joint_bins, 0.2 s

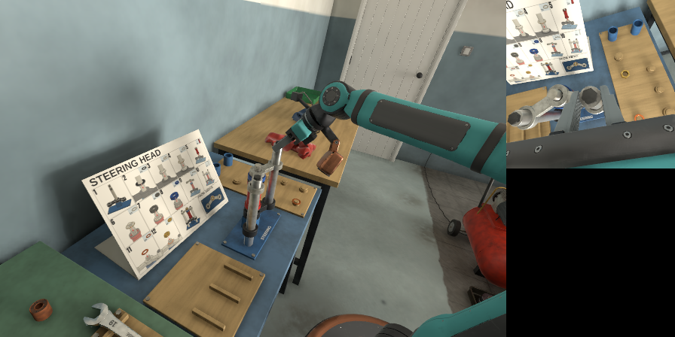R joints 4 -18 111 21 53 146, 595 24 295, 58 24 -78, 39 -92 1, 29. Camera 124 575 642, 61 -59 -52, -64 -76 11

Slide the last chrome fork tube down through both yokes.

128 128 135 130 122 124 0
